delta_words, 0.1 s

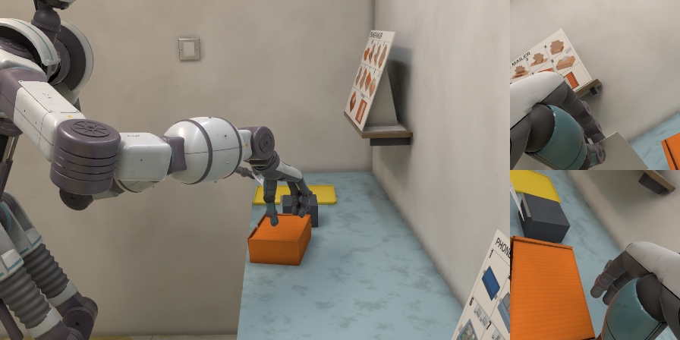R 66 491 1483, 5 100 4, 74 -7 67, 64, tips 21 16 153, 30 100 155, 6 100 154. L -21 446 1770, 71 71 -6, -70 71 6, 0, tips 22 -50 152, 30 -66 154, 6 -65 154. Base. Camera 1388, -1 24 97, 100 3 0

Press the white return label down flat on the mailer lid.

R up 1 near 1 tipaway 0 close 20t500511500i500489500m500489500 L right 21 up 2 near 51 cw 2t501489496i500506497m500505498 B500500500
